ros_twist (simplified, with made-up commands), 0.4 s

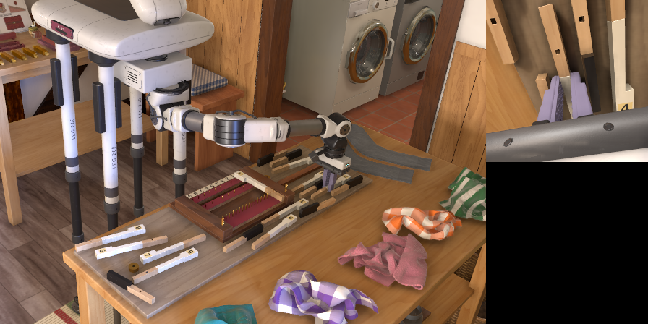R 726 279 31, 0 0 -100, -100 0 0, 11. Base. Camera 1625 -1131 1043, -58 64 -50, 71 70 7

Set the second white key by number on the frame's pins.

twist: {linear: {x: -0.013, y: -0.025, z: 0.108}, angular: {x: 0.00, y: 0.00, z: 0.18}}
gripper: {position: 0.008}
cmd_vel: {linear: {x: 0.000, y: 0.000}, angular: {z: 0.000}}
